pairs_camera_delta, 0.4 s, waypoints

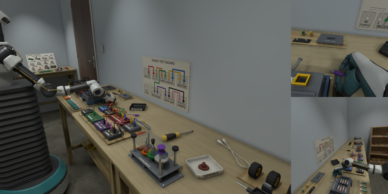R -298 51 1609, -16 67 72, 94 -13 32, 8, tips 17 30 107, 18 64 108, 6 44 74, -10 40 66, -22 39 60. Base. Camera 533, -3 -95 -31

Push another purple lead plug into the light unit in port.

position x=+0 y=+2 z=-1 grip=-6 thumb thumb_x=+1 thumb_y=+4 thumb_z=+0 index index_x=+1 index_y=-5 index_z=+0 middle middle_x=+0 middle_y=+0 middle_z=+0 ring ring_x=+0 ring_y=+0 ring_z=-1 little little_x=+0 little_y=+0 little_z=+0 | base forward=+0 left=+0 turn_left=+0.0
